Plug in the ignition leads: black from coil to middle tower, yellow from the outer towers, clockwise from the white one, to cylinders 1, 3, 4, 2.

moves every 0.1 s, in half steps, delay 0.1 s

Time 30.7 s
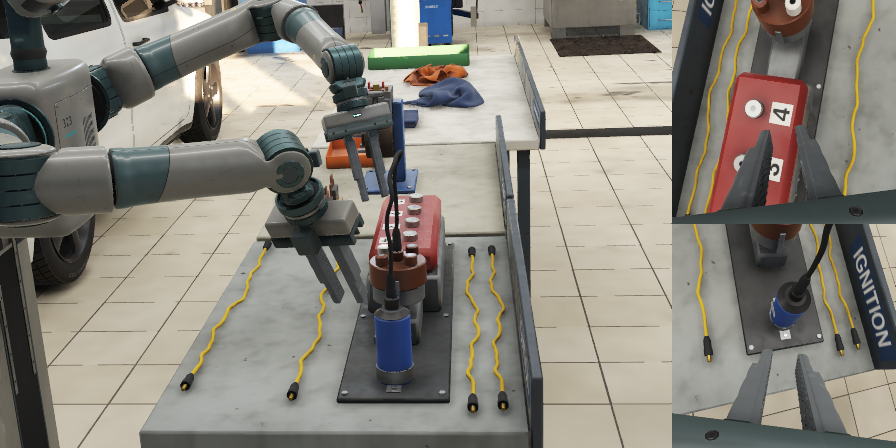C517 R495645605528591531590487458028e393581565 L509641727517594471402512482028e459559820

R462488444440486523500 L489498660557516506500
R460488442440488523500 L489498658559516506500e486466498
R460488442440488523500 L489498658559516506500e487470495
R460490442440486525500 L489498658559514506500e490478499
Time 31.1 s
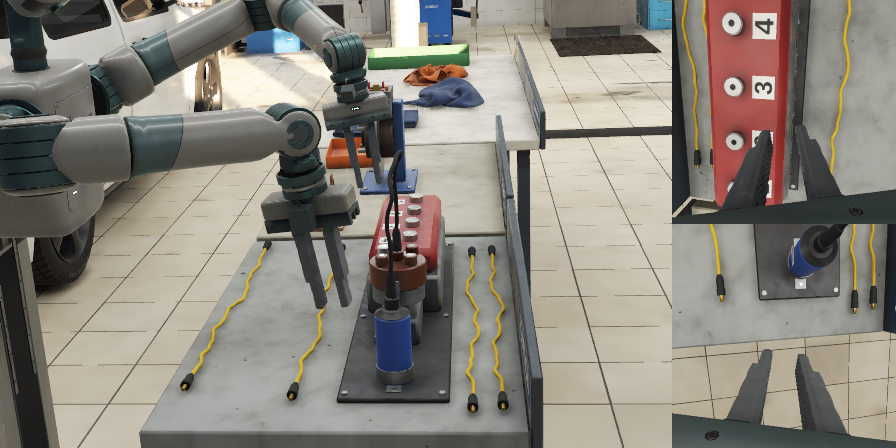C517 R488643594513599496595486471028e398572570 L507642757512599505401513497028e454551823

R462490442440486525500 L489498658559514506500e497502510
R462490446442486522500 L491500656557514506500e500514516
R467490453448488520500 L491502638551514505500e502530522
R472492463458490517500 L492500613541510504500e502530520
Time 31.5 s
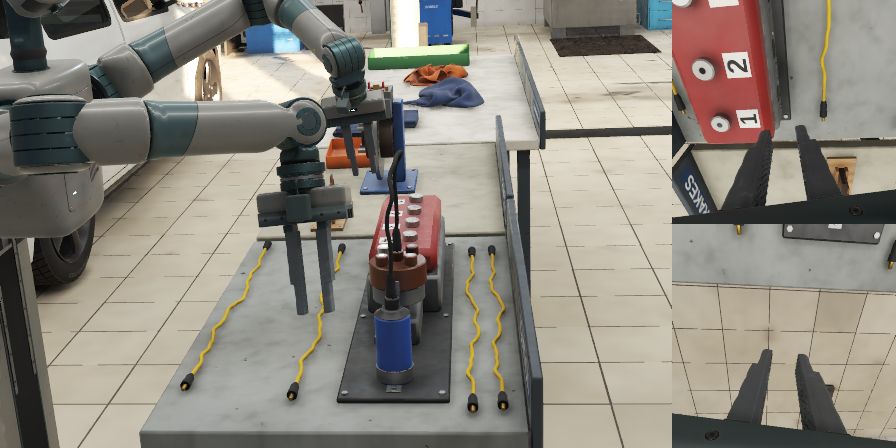C517 R482642584503593464598491483028e403567573 L506642783511593535401508509028e453552827

R481494476473494511500 L494500571526506503500
R489496489487498505500
hold
L498498502
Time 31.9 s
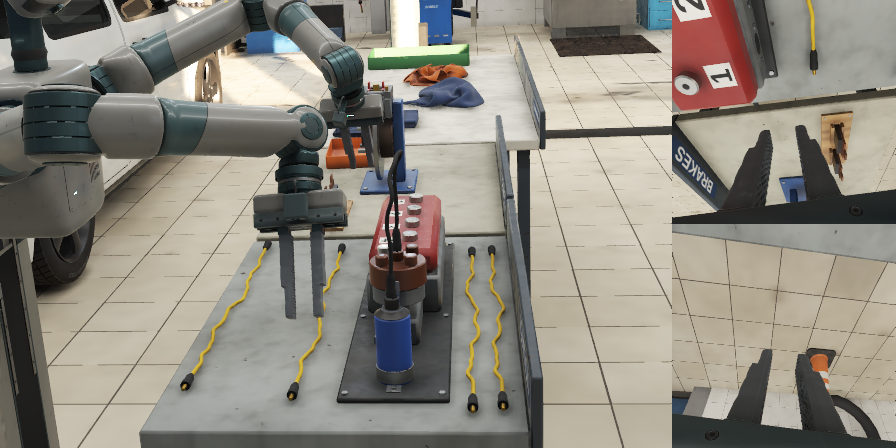C517 R479641580499587450599494488028e405566575 L505642794511587548401505514028e453554829

L498498502
hold
hold
hold
R498498500
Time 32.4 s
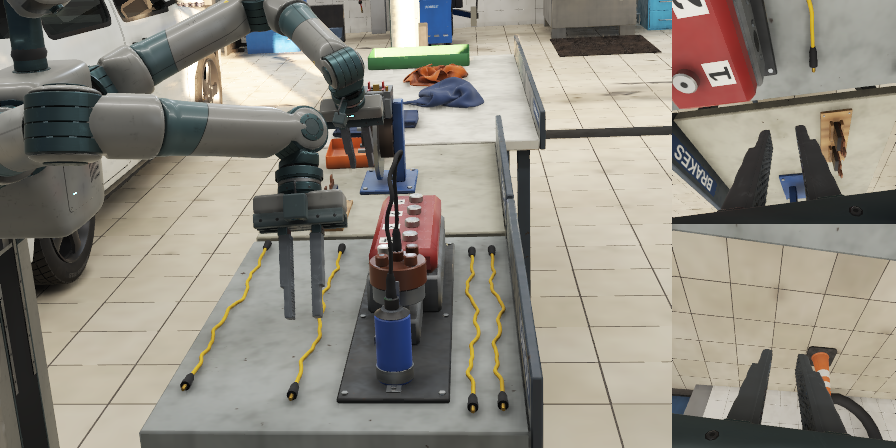C517 R479641580499586450599494488028e405566575 L505642794511587549401505514028e453554829

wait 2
B502500500
B509500500
L500500500 B518500500
B527500500
B536500500
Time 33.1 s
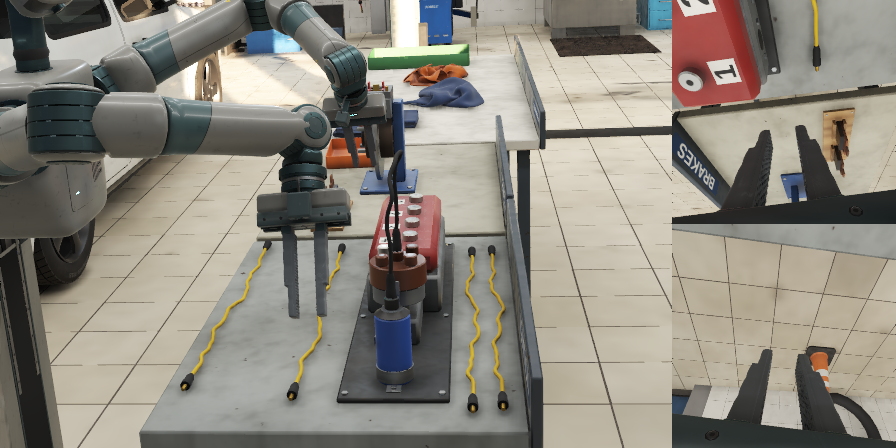C517 R482641579499586450599494488028e409566575 L508641794511587548401505514028e457555828

B543500500
B548500500
B551500499
B553500499
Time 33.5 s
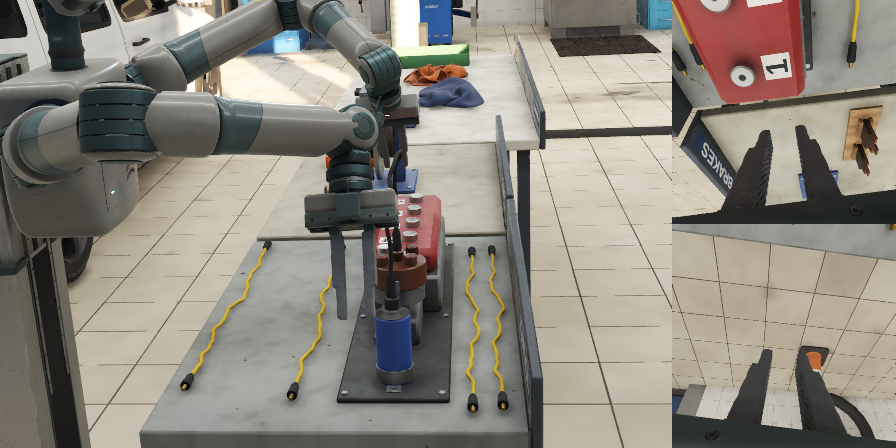C517 R500641577498586450599495488028e426566573 L526642792511587549401505514028e474555826

B552500500
L498498502 B550500500
B546500500
B540500500
